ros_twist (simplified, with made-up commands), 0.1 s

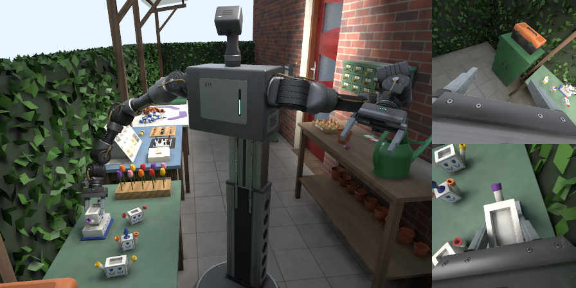R 410 -570 105, 46 36 -81, 60 -80 -1, 58. L 252 524 618, 81 -23 -54, -21 -97 10, 110. Base. Camera 1070 569 890, -79 -51 -35, -54 84 -2

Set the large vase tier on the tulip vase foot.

right_twist: {linear: {x: 0.004, y: 0.002, z: -0.047}, angular: {x: 0.00, y: 0.00, z: 0.00}}
right_gripper: {position: 0.048}
left_twist: {linear: {x: 0.000, y: 0.000, z: 0.000}, angular: {x: 0.00, y: 0.00, z: 0.00}}
left_gripper: {position: 0.110}
cmd_vel: {linear: {x: 0.000, y: 0.000}, angular: {z: 0.00}}
